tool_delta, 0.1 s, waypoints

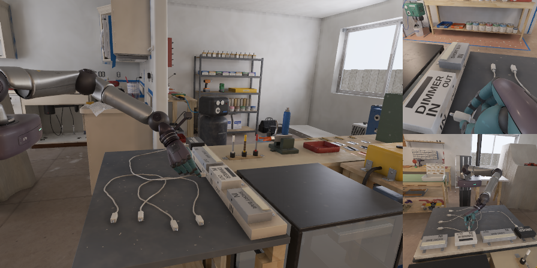R -3 342 794, 57 82 9, 16 0 -99, 2, tips 15 34 124, 16 57 125, 7 45 63, -10 43 56, -22 42 51. Base. Camera 394, 1 25 97, 100 -3 0

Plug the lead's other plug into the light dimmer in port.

R500500502502500497499t502518494i503483493m500500500r500500500l500500500 B500500500
